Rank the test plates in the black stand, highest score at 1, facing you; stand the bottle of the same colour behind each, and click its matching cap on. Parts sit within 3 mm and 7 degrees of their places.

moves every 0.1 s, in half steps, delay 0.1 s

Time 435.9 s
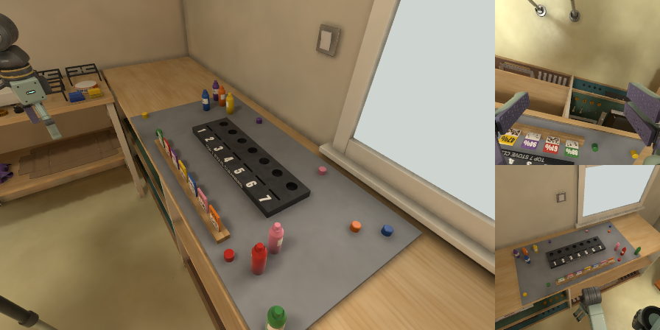C540 R364596399500600500426500567120e286560362

hold
B503503496
B511509487
B521518475
B531526464
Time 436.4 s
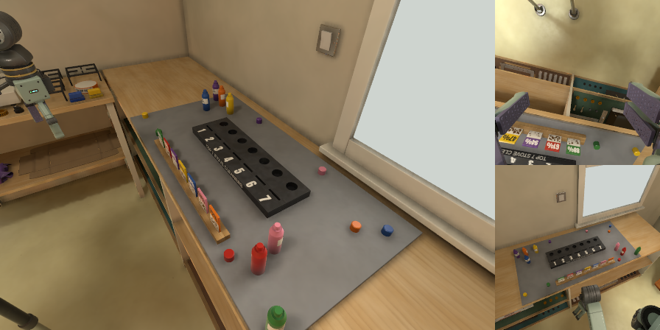C540 R369595402500600500428500570120e289560369

B538532456
B543536450
B543535450
B540532453
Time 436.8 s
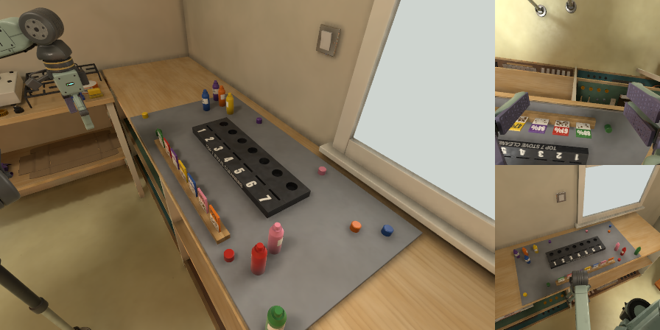C540 R387596417500600500438500579120e303560394

B534527461
B525521470
B514512483
hold
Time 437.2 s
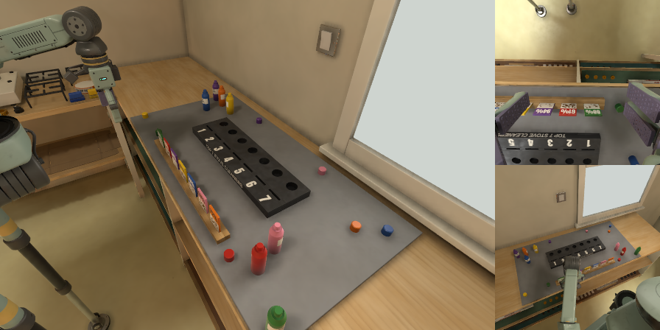C540 R400596425500600500446500584120e315560410

hold
hold
hold
hold
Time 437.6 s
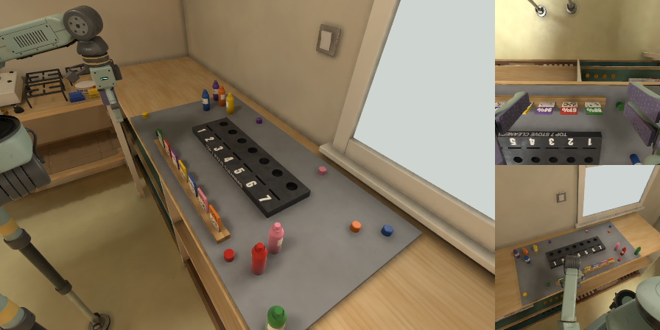C540 R400596424500600500446500584120e315560409

hold
R513496500500488500460
R526492498500476500460
R535496496500468500460e527482515
R533506496500466500460e528498524
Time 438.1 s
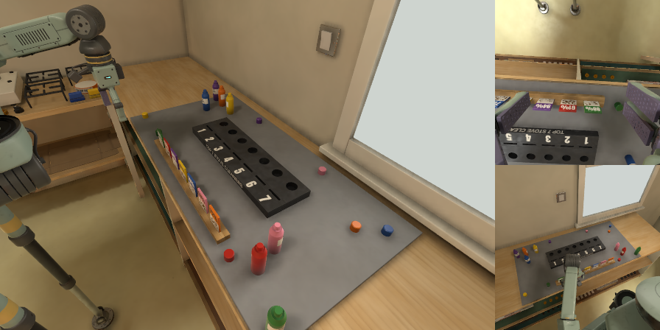C540 R403595424500600500437500577113e318557411

R534512498500464500460e527496521
R534512498500462500460e527498521
R535512496500462500460e526502523
R535514496501462498460e527502521
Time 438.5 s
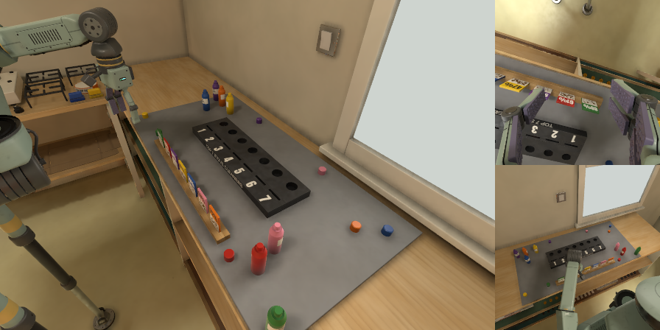C540 R410597424499600500419500558078e324557416

R532516498501462498460e525504521
R532516498500462500460e528508524
R535516496500462500465e529502520
R534516498500462500500e529504520
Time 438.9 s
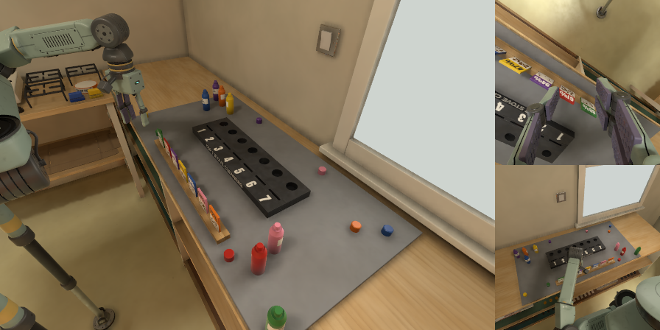C540 R417600423499600500406500534041e330557420

R532516498501462498500e529510522
R533516496501462498500e528502517
R533516496500462500500e528490511
R532514498500462500500e529498514
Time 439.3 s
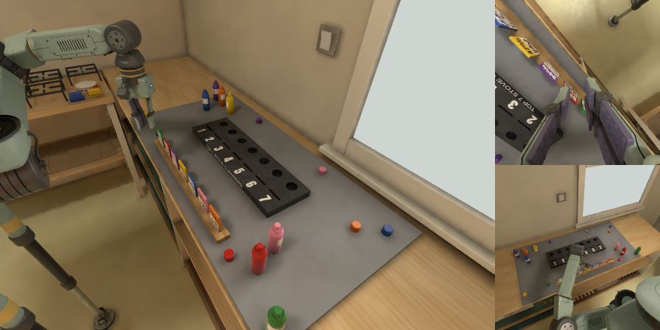C540 R424604422500600500400500506020e336557424

R532516498500462500500e531512521
R534518498501462498500e531506516
R532518498501462498500e529494509
R533518496500462500500e532500512
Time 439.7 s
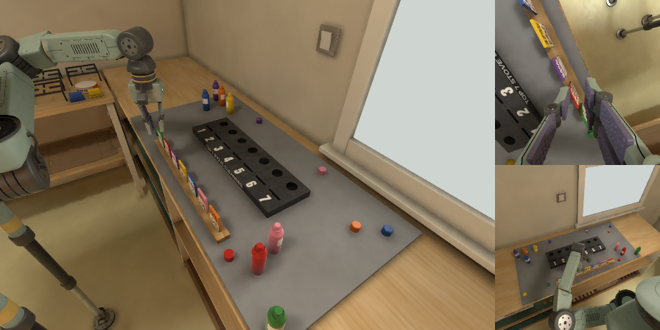C540 R431607422500600500402500479020e343558427

R533518496500462500500e532516519
R530520497500464500500e529512516
R526522498501468498500
R521522499501474498500
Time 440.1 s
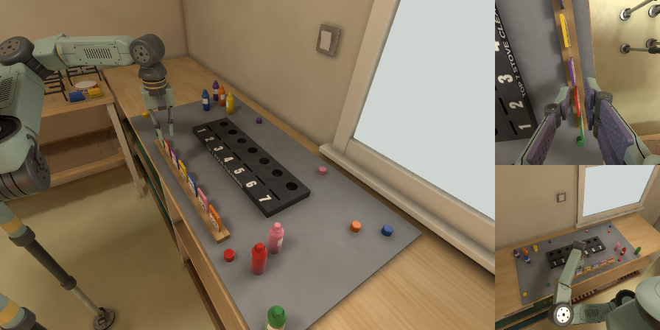C540 R438611421500600500411500454020e349559430

R511514499500484500500
hold
R500500500
hold
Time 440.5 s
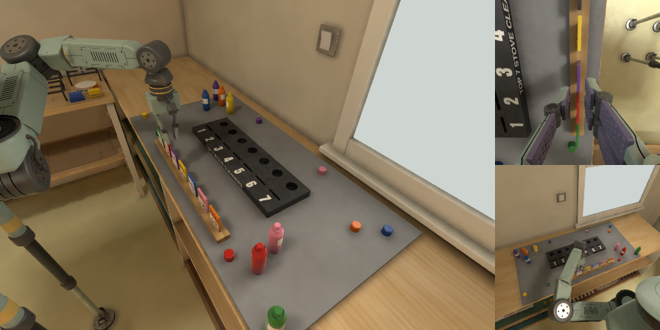C540 R440614421500600500416500445020e350559430

R500504500
R499524497
R498546493
R499564496500502500500
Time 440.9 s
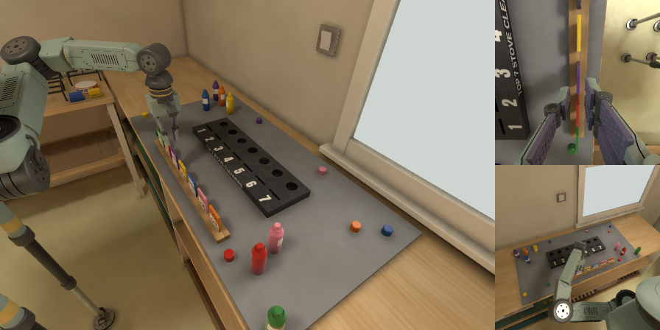C540 R440618421500600500416500445020e350561431

R499568497
R500558500
R500542500501500498480
R500526500
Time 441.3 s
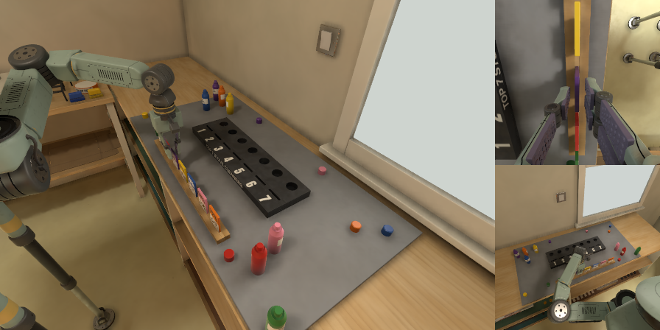C540 R440630420500600500416500446019e350566433

R498512499500500500500
hold
hold
R500476500
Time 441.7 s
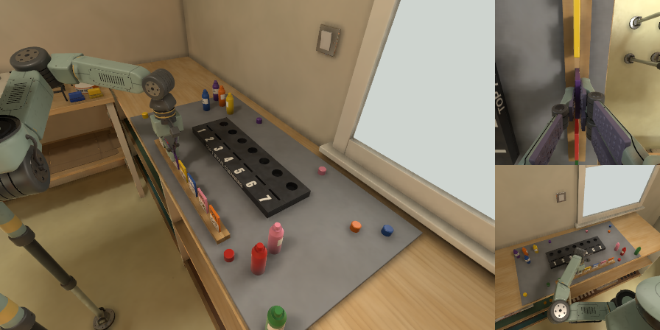C540 R440632420500600500416500446005e350567433

R503452505
R511446531
R523456560
R534472584
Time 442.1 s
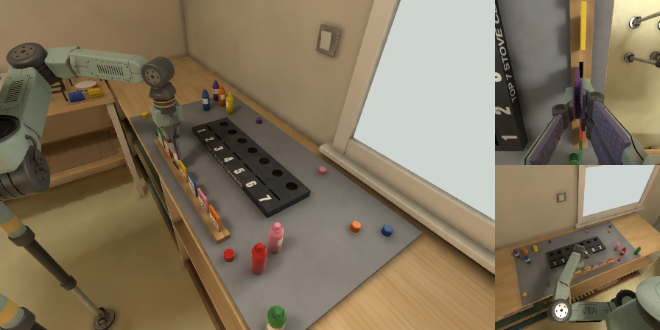C540 R442622426500600500416500446005e352564432

R536486596
R537492600
R538494603
R539494601
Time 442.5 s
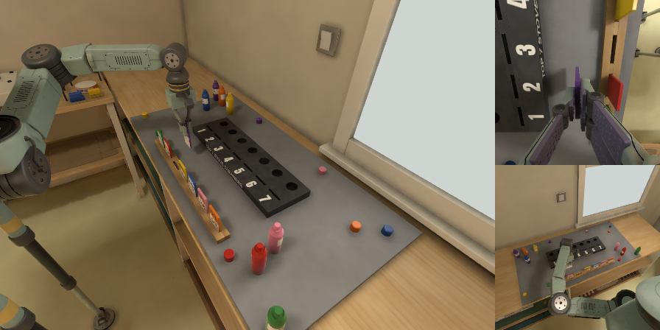C540 R450620447500600499416499446005e361565435

R539496601
R541496601
R539498601
R537502594
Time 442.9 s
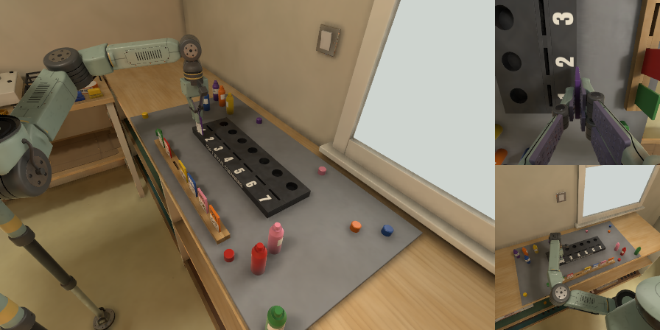C540 R458619468500600499416499446005e374568437

R531508581
R520520555
R510528528
R505522510
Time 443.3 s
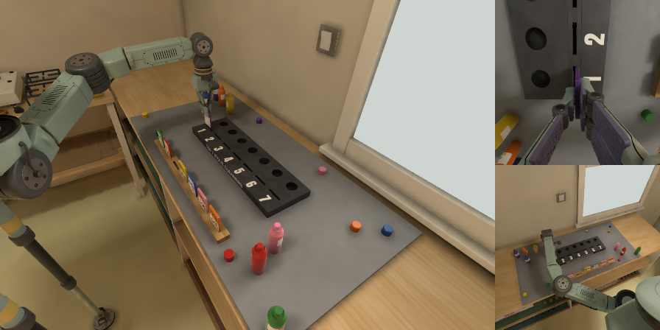C540 R462622480500600499416500446005e383572437

hold
hold
hold
R498502499
R498506499
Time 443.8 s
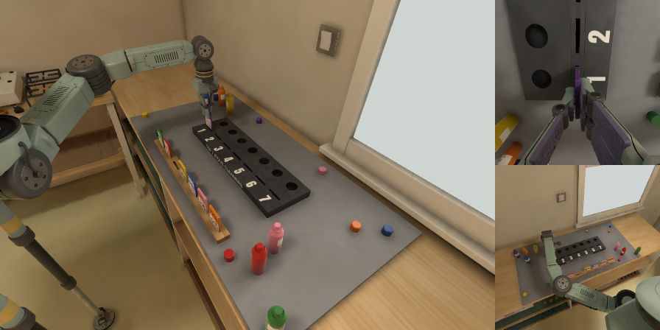C540 R463623480500600500416500446005e383572437

R500510500
R500514500
R500518500
R500522500
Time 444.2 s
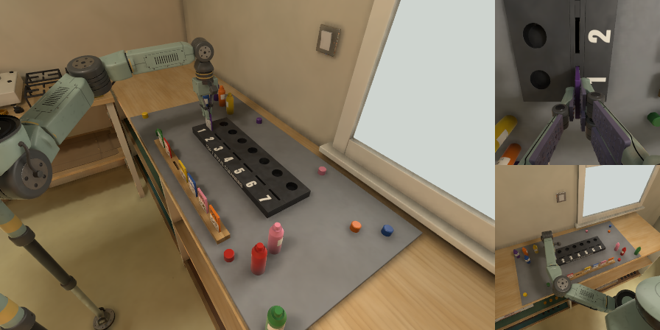C540 R462625480500600500416500446005e383573437

R500522500
R500518500
R500508500
R500502500
